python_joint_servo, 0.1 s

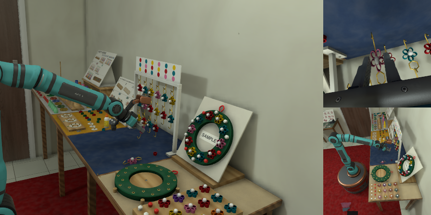R joints -3 -3 118 1 16 2, 757 35 103, 76 4 -65, -1 100 5, 26. Base. Camera 91 -1139 601, 54 80 -26, 84 -54 6
arm.servo_j([-0.048, -0.061, 2.067, 0.019, 0.273, 0.042])
arm.gripper.move(0.026)
base.move(0.000, 0.000, 0.000)

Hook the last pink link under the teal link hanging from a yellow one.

arm.servo_j([-0.007, -0.024, 2.086, -0.004, 0.041, 0.030])
arm.gripper.move(0.022)
